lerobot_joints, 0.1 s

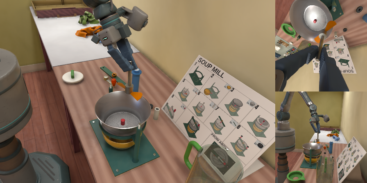R joints 53 22 117 -47 17 66, 343 -497 1072, 11 -50 -86, 97 23 0, 11. Torso joints 256. Camera -125 -855 1413, 66 45 -60, 61 -79 8
{"j1.pos": 52.6, "j2.pos": 22.2, "j3.pos": 116.8, "j4.pos": -46.6, "j5.pos": 17.3, "j6.pos": 66.4, "grip.pos": 12, "t1.pos": 256.0}

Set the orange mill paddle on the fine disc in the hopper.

{"j1.pos": 57.1, "j2.pos": 24.4, "j3.pos": 117.9, "j4.pos": -53.2, "j5.pos": 15.6, "j6.pos": 74.5, "grip.pos": 0, "t1.pos": 256.0}
